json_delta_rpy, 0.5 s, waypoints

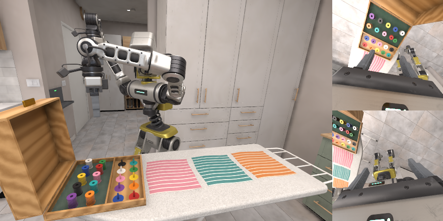R 316 -129 1338, 0 0 -100, 0 -100 0, 110. L 490 196 1162, 0 0 -100, -42 -91 0, 70. Base. Camera 736 720 1310, -75 -61 -26, -64 77 2

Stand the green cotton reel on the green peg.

{"right": {"position": {"x": -0.1, "y": 0.2, "z": 0.0}, "rotation": {"roll": -0.1, "pitch": 0.0, "yaw": 0.0}}, "left": {"position": {"x": 0.2, "y": 1.7, "z": 0.1}, "rotation": {"roll": -0.1, "pitch": -0.1, "yaw": 0.0}}, "base": {"forward": 0.0, "left": 0.0, "turn_left": -2.2}}
